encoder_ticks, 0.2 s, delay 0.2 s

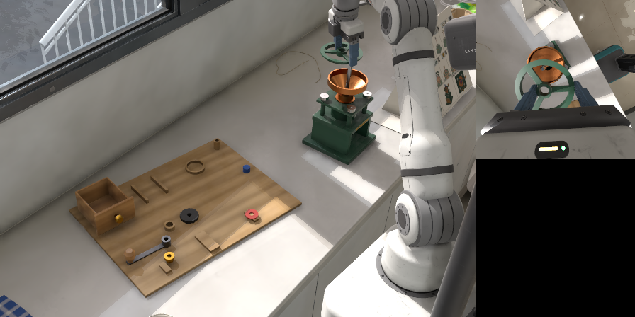R joints 36 34 74 -8 71 -98, 550 -388 340, -6 -12 -99, -91 42 1, 73. Torso joints 536. Base. Camera -281 953 1233, 52 -57 -64, -73 -69 2
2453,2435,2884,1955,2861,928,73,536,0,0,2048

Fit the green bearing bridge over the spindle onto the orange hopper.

2490,2480,2880,1950,2814,899,63,536,0,0,2048
